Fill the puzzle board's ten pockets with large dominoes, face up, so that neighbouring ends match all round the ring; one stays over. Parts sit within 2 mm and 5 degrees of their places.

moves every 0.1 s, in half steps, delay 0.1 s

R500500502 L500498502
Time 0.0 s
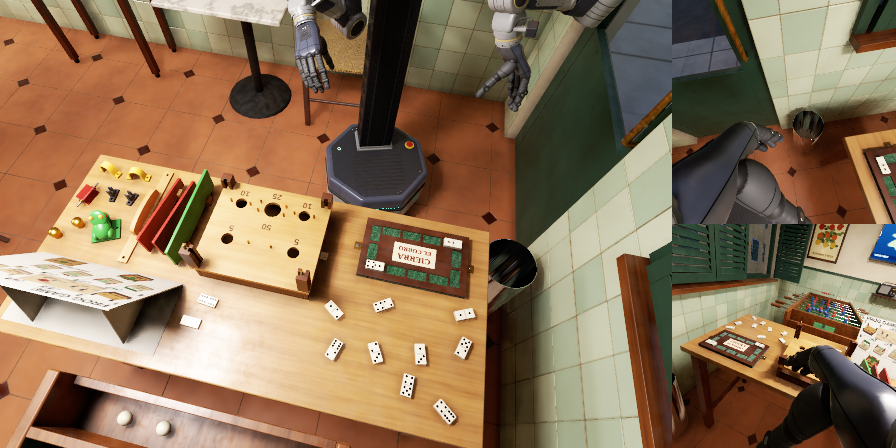C561 R499682468543586474486478404096t515488623i521606624m504606625r487607622l472604602e515695551 L609676442467586461407464500096t515512623i521394624m504394625r487393622l472396602e667641492

B501498500
B505494499
R498500502 B511489497
B516483495
B521477494
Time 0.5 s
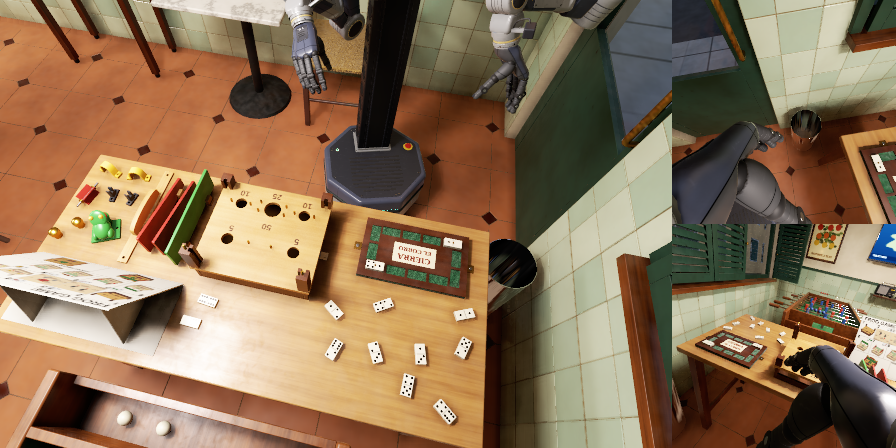C561 R495681465542587473485478404096t515488623i521606624m504606625r487607622l472604602e510695547 L605676437466585461407463501096t515512623i521394624m504394625r487393622l472396602e663640487

B525471493
B529466492
B533462491
B537459490
L498500502 B540455489
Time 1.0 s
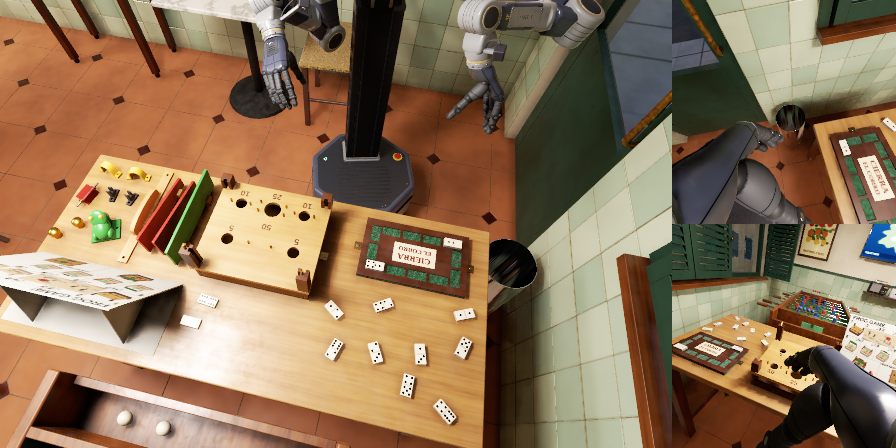C561 R476682450542586472482478404096t515488623i521606624m504606625r487607622l472604602e497695534 L585676420465586462407464504096t515512623i521394624m504394625r487393622l472396602e648640471

B542452489
B544450488
B546449488
B547447487
B547447487
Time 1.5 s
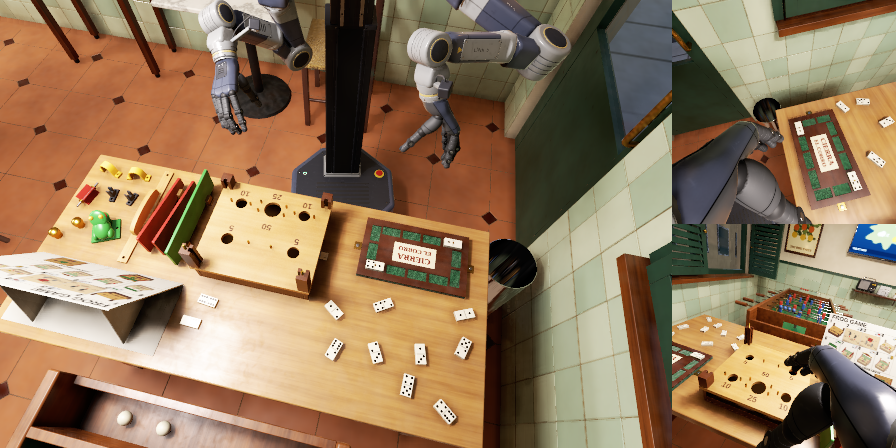C561 R443682425540587470477478405096t515488623i521606624m504606625r487607622l472604602e466695507 L550676390463586464407464508096t515512623i521394624m504394625r487393622l472396602e613641435

B546447487
B545449488
B544450488
B542453488
B539455489
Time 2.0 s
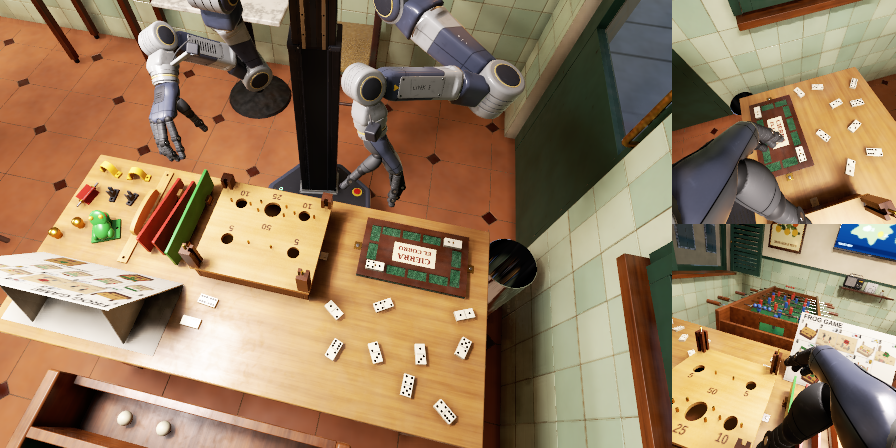C561 R410682404539586468473478406096t515488623i521606624m504606625r487607622l472604602e437695485 L516676364462586465408464512096t515512623i521394624m504394625r487393622l472396602e581641406

B536459490
B533463491
B529468492
B525472494
B520478495
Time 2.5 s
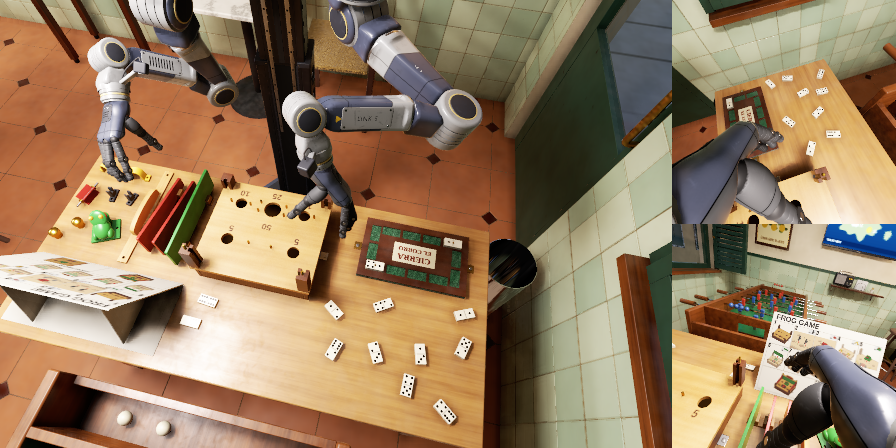C561 R387682390538586467470478407096t515488623i521606624m504606625r487607622l472604602e417695470 L491676346461586467408464515096t515512623i521394624m504394625r487393622l472396602e558641387

B515483496
B510489497
B504495499
hold
hold
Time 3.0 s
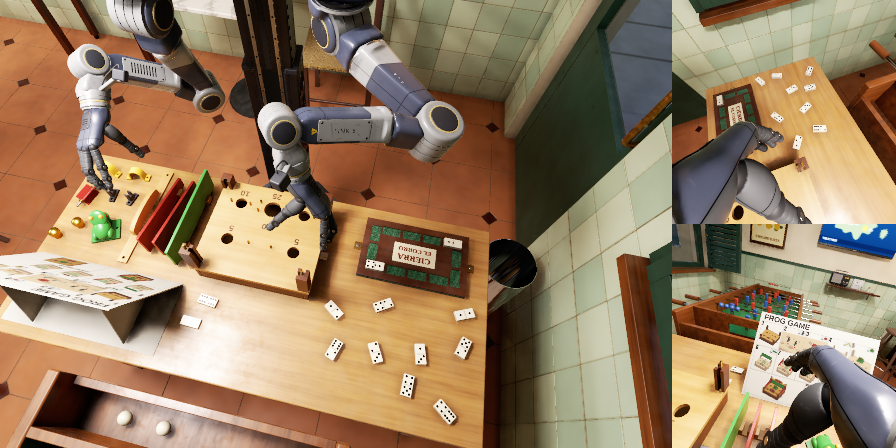C561 R381682387538586467469478407096t515488623i521606624m504606625r487607622l472604602e412695466 L485676342460586467408464516096t515512623i521394624m504394625r487393622l472396602e552641382

hold
hold
hold
hold
hold
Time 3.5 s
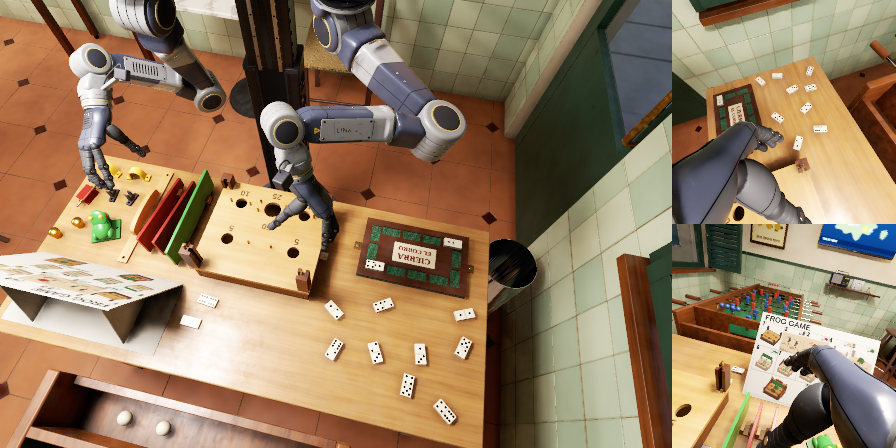C561 R381682387538586467469478407096t515488623i521606624m504606625r487607622l472604602e412695466 L485676342460586467408464516096t515512623i521394624m504394625r487393622l472396602e552641382

hold
hold
Li499500500m500510500r500504501
Li497500500m500534493r500524499l501512505
Li495500500m501555471r501558481l505543504
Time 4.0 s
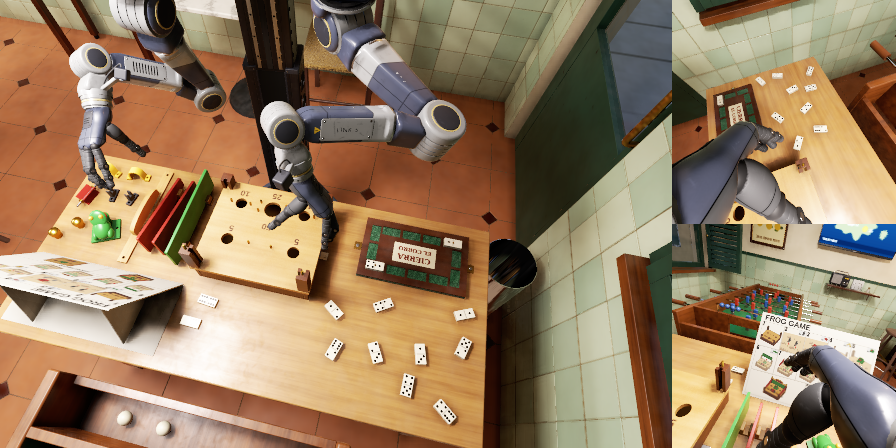C561 R381682387538586467469478407096t515488623i521606624m504606625r487607622l472604602e412695466 L485676342460586467408464516096t515512623i520394624m504407625r487400622l472398603e552641382

Li495500500m502550457r502560455l507563481
Lm502528461r502540450l505551457
Lm501509479r502512466l503524457
Lm501502492r501501488
Lm500500494l501499491
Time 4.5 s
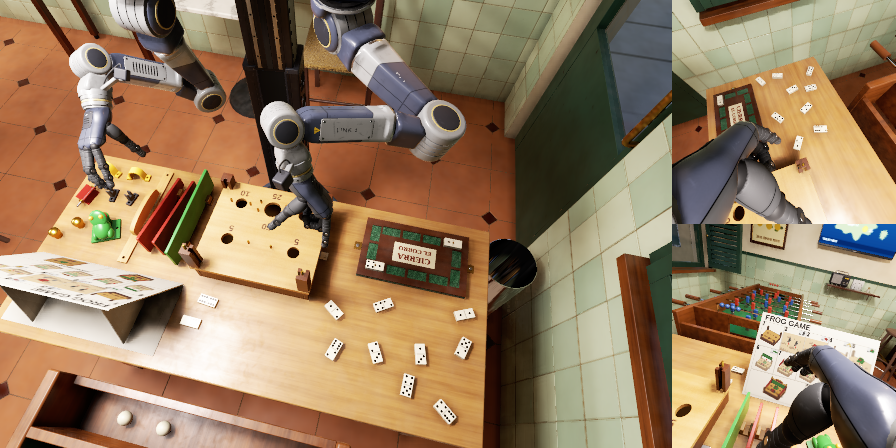C561 R381682387538586467469478407096t515488623i521606624m504606625r487607622l472604602e412695466 L485676342460586467408464516072t515512623i515395624m506456579r490460571l479462564e552641382

Lr500500498
L502502500500502500500t500495502i500510502m500500497r500500496l500499497
L514514498498508498500t500488502i500517502
L529530495495514495500t500489501i500516501
L542544491493522493500t500488500i500511500
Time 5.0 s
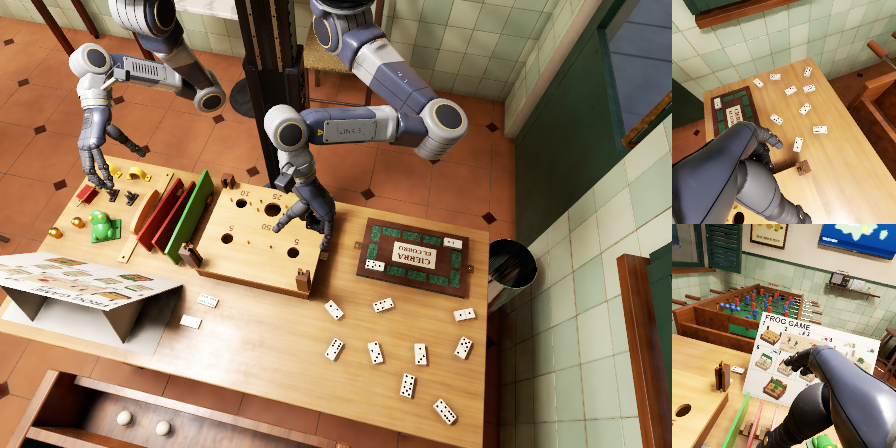C561 R381682387538586467469478407096t515488623i521606624m504606625r487607622l472604602e412695466 L489680341460586468409466522054t515502625i515410626m506456574r490460567l479461560e555642385

L553552487493528491500t500491500i500511500e553506558
L557556485491530490500t500489500i500512500e556504566
L559558486489532492500t500488500i500510500e553506574
L559560486489532492500t500490500i500505500e546506575
L559562486489532492500t500502500e540504574
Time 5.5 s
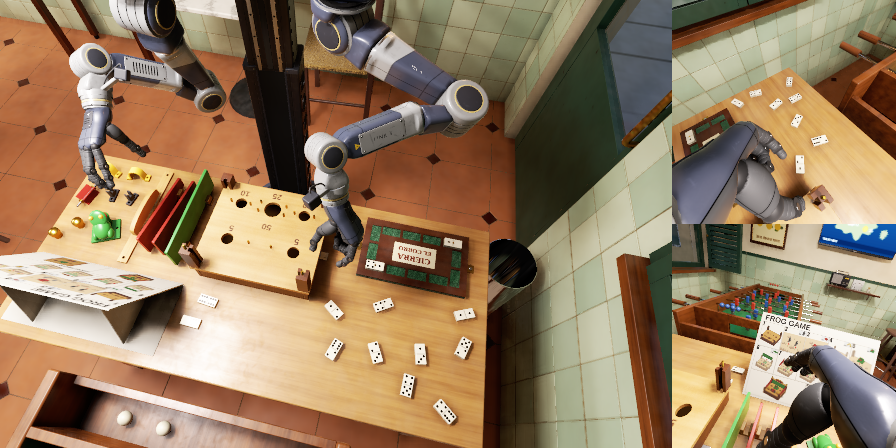C561 R382682387538586467469478407096t515488623i521606624m504606625r487607622l472604602e412695466 L504696337459587473417476550031t515487625i515424626m506456574r490460567l479461560e569644403

L559562486489532494500t500494499i501510498m500500499r500499498l500500499e533502570
L560560484489532494500t500498500i500501500m500500501r500499500l501500500e528500565
L560560484487532496500t500495500m500500501e521498558
L560562484487532496500t500496500i500499500m500500501e516500549
L561566484487532496500t500498500i500498500e510500536
